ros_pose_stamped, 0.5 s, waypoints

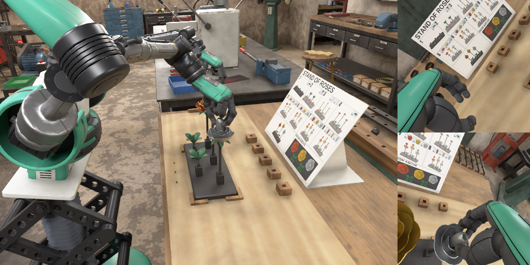R 499 -107 242, 1 1 -100, 91 -42 1, 13, tips 13 33 124, 25 61 125, 4 61 124, -10 43 56, -22 42 51. L 550 320 215, 0 0 -100, -91 41 0, 30, tips 15 -24 124, 23 -69 125, 6 -69 125, -10 -40 66, -21 -39 60. Base. Camera 360 -895 598, 9 89 -44, 99 -12 -4
right_pose: {position: {x: 0.4991, y: -0.1070, z: 0.2417}, orientation: {x: 0.844, y: 0.536, z: 0.006, w: 0.001}}
right_gripper: {position: 0.0131}
right_thumb: {thumb_x: 0.0128, thumb_y: 0.0333, thumb_z: 0.1236}
right_index: {index_x: 0.0249, index_y: 0.0614, index_z: 0.1254}
right_middle: {middle_x: 0.0044, middle_y: 0.0615, middle_z: 0.1244}
right_ring: {ring_x: -0.0103, ring_y: 0.0428, ring_z: 0.0562}
right_little: {little_x: -0.0220, little_y: 0.0421, little_z: 0.0506}
left_pose: {position: {x: 0.5499, y: 0.3198, z: 0.2147}, orientation: {x: -0.544, y: 0.839, z: -0.001, w: 0.000}}
left_gripper: {position: 0.0304}
left_thumb: {thumb_x: 0.0153, thumb_y: -0.0240, thumb_z: 0.1241}
left_index: {index_x: 0.0231, index_y: -0.0694, index_z: 0.1253}
left_middle: {middle_x: 0.0062, middle_y: -0.0693, middle_z: 0.1248}
left_ring: {ring_x: -0.0098, ring_y: -0.0400, ring_z: 0.0658}
left_little: {little_x: -0.0211, little_y: -0.0388, little_z: 0.0597}
base: {forward: 0.0000, left: 0.0000, turn_left: 0.000}

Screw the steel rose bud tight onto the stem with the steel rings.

right_pose: {position: {x: 0.4991, y: -0.1079, z: 0.2423}, orientation: {x: 0.854, y: 0.520, z: 0.003, w: 0.002}}
right_gripper: {position: 0.0003}
right_thumb: {thumb_x: 0.0228, thumb_y: 0.0673, thumb_z: 0.1066}
right_index: {index_x: 0.0199, index_y: 0.0404, index_z: 0.1164}
right_middle: {middle_x: 0.0050, middle_y: 0.0463, middle_z: 0.1173}
right_ring: {ring_x: -0.0106, ring_y: 0.0422, ring_z: 0.0561}
right_little: {little_x: -0.0216, little_y: 0.0421, little_z: 0.0505}
left_pose: {position: {x: 0.5498, y: 0.3192, z: 0.2152}, orientation: {x: -0.544, y: 0.839, z: -0.001, w: 0.000}}
left_gripper: {position: 0.0305}
left_thumb: {thumb_x: 0.0152, thumb_y: -0.0241, thumb_z: 0.1240}
left_index: {index_x: 0.0230, index_y: -0.0687, index_z: 0.1247}
left_middle: {middle_x: 0.0062, middle_y: -0.0694, middle_z: 0.1248}
left_ring: {ring_x: -0.0098, ring_y: -0.0401, ring_z: 0.0660}
left_little: {little_x: -0.0208, little_y: -0.0388, little_z: 0.0597}
base: {forward: -0.0001, left: 0.0000, turn_left: 0.000}
